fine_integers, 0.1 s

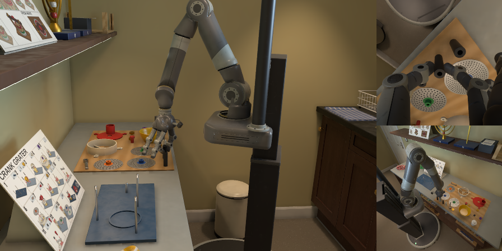R 382 3 79, 0 0 -100, 42 91 0, 14, tips 0 -20 175, 30 109 169, 0 17 178, -30 108 170. Base. Camera -135 1534 672, 24 -93 -28, -96 -26 3
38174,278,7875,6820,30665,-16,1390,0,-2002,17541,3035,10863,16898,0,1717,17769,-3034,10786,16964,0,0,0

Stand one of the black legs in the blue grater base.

38178,283,9166,6816,30671,-13,0,0,-1202,17241,3034,10063,17398,0,417,17269,-3034,9986,17464,13,0,2
